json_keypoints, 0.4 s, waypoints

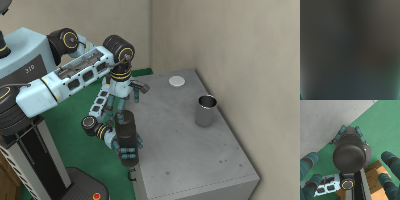R 443 122 321, 0 0 -100, 11 -99 0, 88, tips 19 -52 131, 19 52 131, -19 52 131, -19 -52 131. L 479 123 122, 100 2 1, 2 -100 0, 32, tips 19 24 128, 19 -24 129, -19 -25 129, -19 25 129. Camera 819 -330 913, -38 62 -69, 85 52 0
{"right": {"points": [443.3, 121.9, 440.8, 437.6, 175.2, 320.7, 449.3, 68.2, 320.9], "thumb": [18.6, -51.8, 131.1], "index": [18.6, 52.0, 131.0], "middle": [-18.6, 52.2, 131.3], "ring": [-18.6, -52.0, 131.0]}, "left": {"points": [359.3, 120.5, 121.2, 479.9, 97.0, 122.3, 478.7, 149.1, 122.3], "thumb": [18.6, 23.9, 128.2], "index": [18.6, -24.3, 128.6], "middle": [-18.6, -24.9, 128.7], "ring": [-18.6, 24.8, 128.7]}}

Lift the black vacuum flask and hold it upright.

{"right": {"points": [440.9, 123.5, 382.6, 443.3, 170.0, 262.4, 438.1, 76.0, 262.8], "thumb": [18.6, -44.8, 130.6], "index": [18.6, 44.2, 130.5], "middle": [-18.6, 45.1, 130.8], "ring": [-18.6, -44.2, 130.5]}, "left": {"points": [358.7, 120.5, 123.2, 479.0, 104.5, 123.6, 478.3, 141.6, 123.6], "thumb": [18.6, 1.4, 119.9], "index": [18.6, 9.9, 112.9], "middle": [-18.6, 9.4, 113.0], "ring": [-18.6, -9.7, 113.1]}}
